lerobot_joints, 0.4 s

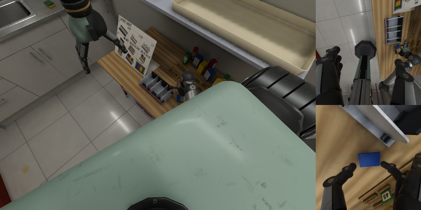R joints -8 -5 29 102 -6 -92 11, 372 -392 36, 1 -1 -100, 83 -56 1, 59, tips 0 -39 145, 23 102 129, 0 38 147, -23 103 129. L joints 130 3 -110 92 -71 40 -91, 484 -39 503, 0 0 -100, 0 -100 0, 126, tips 0 76 145, 23 -74 147, 0 -74 147, -23 -74 147. Torso joints 916. Base. Head -31 66. Camera 105 -32 820, 35 -21 -91, -52 -86 0
{"right_j1.pos": -8.1, "right_j2.pos": -4.7, "right_j3.pos": 28.7, "right_j4.pos": 102.3, "right_j5.pos": -5.9, "right_j6.pos": -92.0, "right_j7.pos": 11.2, "right_grip.pos": 47, "right_thumb_x.pos": 0.0, "right_thumb_y.pos": -39.1, "right_thumb_z.pos": 145.3, "right_index_x.pos": 23.0, "right_index_y.pos": 102.4, "right_index_z.pos": 129.3, "right_middle_x.pos": 0.0, "right_middle_y.pos": 37.5, "right_middle_z.pos": 146.8, "right_ring_x.pos": -23.0, "right_ring_y.pos": 102.6, "right_ring_z.pos": 128.8, "left_j1.pos": 130.3, "left_j2.pos": 2.9, "left_j3.pos": -110.0, "left_j4.pos": 92.2, "left_j5.pos": -70.7, "left_j6.pos": 39.6, "left_j7.pos": -91.1, "left_grip.pos": 100, "left_thumb_x.pos": 0.0, "left_thumb_y.pos": 75.7, "left_thumb_z.pos": 144.9, "left_index_x.pos": 23.0, "left_index_y.pos": -74.0, "left_index_z.pos": 146.6, "left_middle_x.pos": 0.0, "left_middle_y.pos": -74.0, "left_middle_z.pos": 146.6, "left_ring_x.pos": -23.0, "left_ring_y.pos": -74.0, "left_ring_z.pos": 146.6, "t1.pos": 916.4, "forward.pos": 0.0, "left.pos": 0.0, "turn_left.pos": 0.0, "pan.pos": -31.1, "tilt.pos": 66.0}

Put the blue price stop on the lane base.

{"right_j1.pos": -8.1, "right_j2.pos": -4.4, "right_j3.pos": 28.4, "right_j4.pos": 99.7, "right_j5.pos": -5.7, "right_j6.pos": -89.4, "right_j7.pos": 11.4, "right_grip.pos": 47, "right_thumb_x.pos": 0.0, "right_thumb_y.pos": -39.5, "right_thumb_z.pos": 145.3, "right_index_x.pos": 23.0, "right_index_y.pos": 101.8, "right_index_z.pos": 129.9, "right_middle_x.pos": 0.0, "right_middle_y.pos": 37.3, "right_middle_z.pos": 146.9, "right_ring_x.pos": -23.0, "right_ring_y.pos": 102.7, "right_ring_z.pos": 128.7, "left_j1.pos": 130.3, "left_j2.pos": 2.9, "left_j3.pos": -110.0, "left_j4.pos": 92.2, "left_j5.pos": -70.8, "left_j6.pos": 39.6, "left_j7.pos": -91.1, "left_grip.pos": 100, "left_thumb_x.pos": 0.0, "left_thumb_y.pos": 75.7, "left_thumb_z.pos": 144.9, "left_index_x.pos": 23.0, "left_index_y.pos": -74.0, "left_index_z.pos": 146.6, "left_middle_x.pos": 0.0, "left_middle_y.pos": -74.0, "left_middle_z.pos": 146.6, "left_ring_x.pos": -23.0, "left_ring_y.pos": -74.0, "left_ring_z.pos": 146.6, "t1.pos": 916.4, "forward.pos": 0.1, "left.pos": 0.2, "turn_left.pos": 0.0, "pan.pos": -31.1, "tilt.pos": 65.9}
